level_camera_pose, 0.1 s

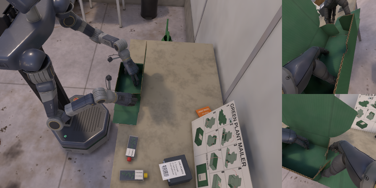R -71 1063 685, 6 87 50, 99 -1 -11, 86, tips 12 -4 124, 20 95 126, 4 97 125, -13 96 122, -28 95 107. L -53 1104 856, 2 100 -3, -61 3 79, 96, tips 15 12 123, 23 -105 124, 6 -106 125, -10 -40 66, -21 -39 59. Base. Camera 1119, 1 83 55, 100 -1 0
R482766421506587550599499489086t500500500i500500500m500500500r500500500l500500500 L487776464502600497439503579096t500500500i500500500m500500500r500500500l500500500 B500500500

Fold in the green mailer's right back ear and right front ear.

R483766428506586550599499489093t504496500i501503500m500503500r500505500l501502499 L487779464499600499438500579096t499497501m498497501
